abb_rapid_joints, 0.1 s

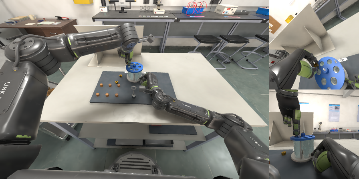R joints 49 33 -71 115 -19 -61 115, 547 -18 876, 62 54 -57, 78 -32 54, 0, tips 21 44 81, 17 51 125, 6 43 74, -10 41 66, -22 39 60. L joints 103 18 -93 83 61 -86 82, 597 63 962, 8 2 -100, -95 -28 -9, 7, tips 17 -35 124, 24 -60 126, 6 -56 124, -10 -41 57, -22 -41 51. Torso joints 307. Base. Head 2 48. Camera 94 5 1274, 67 3 -74, 4 -100 0
T_ROB_R: MoveAbsJ [49.1,33.5,-71.3,115.2,-19.4,-61.4,115.1], vmax, fine, tool0;
T_ROB_R: g_MoveTo 0.0;
T_ROB_R: Set_thumb [21.3,44.3,80.6];
T_ROB_R: Set_index [16.7,50.6,125.3];
T_ROB_R: Set_middle [6.1,43.3,74.0];
T_ROB_R: Set_ring [-9.9,40.6,65.8];
T_ROB_R: Set_little [-22.3,38.6,60.0];
T_ROB_L: MoveAbsJ [102.8,18.1,-93.5,83.3,60.7,-86.1,82.4], vmax, fine, tool0;
T_ROB_L: g_MoveTo 7.5;
T_ROB_L: Set_thumb [17.3,-35.1,123.9];
T_ROB_L: Set_index [24.5,-59.6,125.8];
T_ROB_L: Set_middle [5.7,-55.6,124.4];
T_ROB_L: Set_ring [-9.6,-41.5,56.7];
T_ROB_L: Set_little [-21.6,-41.0,51.5];
Set_torso [306.7];
Set_base [0.0,0.0,0.0];
Set_head [2.3,48.0];

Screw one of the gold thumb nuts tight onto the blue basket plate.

T_ROB_R: MoveAbsJ [48.9,33.3,-71.5,114.5,-19.1,-61.0,115.2], vmax, fine, tool0;
T_ROB_R: g_MoveTo 0.3;
T_ROB_R: Set_thumb [21.2,44.6,80.5];
T_ROB_R: Set_index [15.7,52.6,125.2];
T_ROB_R: Set_middle [6.1,43.3,73.9];
T_ROB_R: Set_ring [-10.0,39.8,66.3];
T_ROB_R: Set_little [-22.2,38.7,60.6];
T_ROB_L: MoveAbsJ [102.8,17.7,-93.4,82.6,60.8,-86.1,82.2], vmax, fine, tool0;
T_ROB_L: g_MoveTo 0.0;
T_ROB_L: Set_thumb [14.8,-45.9,120.5];
T_ROB_L: Set_index [22.4,-50.1,122.2];
T_ROB_L: Set_middle [5.7,-52.5,123.1];
T_ROB_L: Set_ring [-10.2,-42.2,55.9];
T_ROB_L: Set_little [-21.4,-41.3,51.1];
Set_base [0.1,0.0,0.0];
